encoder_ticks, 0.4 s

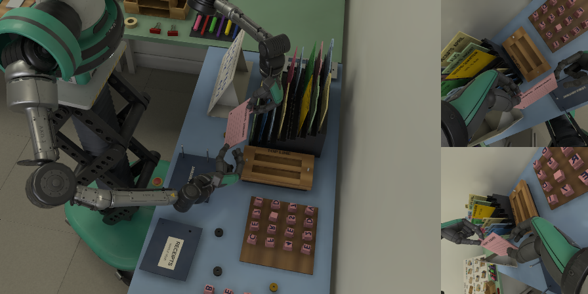R joints 36 55 -67 87 -25 32 -164, 462 -105 143, -11 99 6, 77 13 -62, 19, tips 15 29 124, 24 64 126, 6 64 125, -10 41 66, -21 39 60. L joints 68 13 -63 67 61 -100 52, 494 20 203, -63 -6 -78, -77 -7 63, 0, tips 16 -39 124, 24 -54 125, 6 -53 125, -10 -43 56, -22 -41 51. Torso joints 348. Base. Camera 630 -882 1184, -15 59 -79, 97 25 0
2460,2674,1282,3037,1766,2413,181,19,15,29,124,24,64,126,6,64,125,-10,41,66,-21,39,60,2821,2191,1331,2814,2745,908,2640,0,16,-39,124,24,-54,125,6,-53,125,-10,-43,56,-22,-41,51,348,0,0,2048

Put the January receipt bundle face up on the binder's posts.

2397,2609,1360,3042,1667,2386,236,9,15,34,124,24,57,126,7,59,125,-10,41,66,-21,39,60,2821,2191,1332,2815,2746,907,2641,0,17,-52,120,22,-49,123,6,-49,124,-11,-42,56,-21,-41,51,347,0,0,2048
